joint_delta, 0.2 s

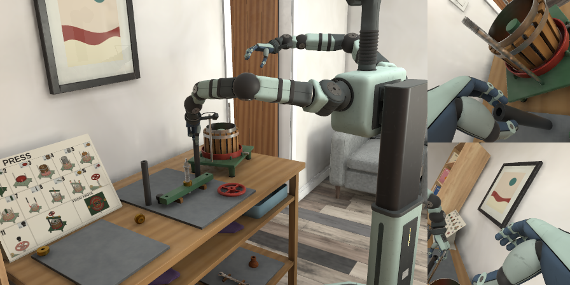R joints 123 21 67 75 -4 -34 -40, 546 100 464, -10 66 -74, 43 70 57, 60, tips 12 3 105, 17 75 105, 4 75 106, -10 76 102. L joints 135 69 34 80 41 -27 -99, 519 463 172, -1 1 -100, -88 48 2, 26, tips 13 -19 104, 20 -57 106, 5 -58 105, -8 -34 56. Torso joints 820. Base. Camera -749 1317 643, 77 -57 -30, -61 -79 -5

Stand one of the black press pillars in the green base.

Ri500500500m500500500r500500500 L500500500500500500500492t500498500i500506500m500505500r500500500 B500500500
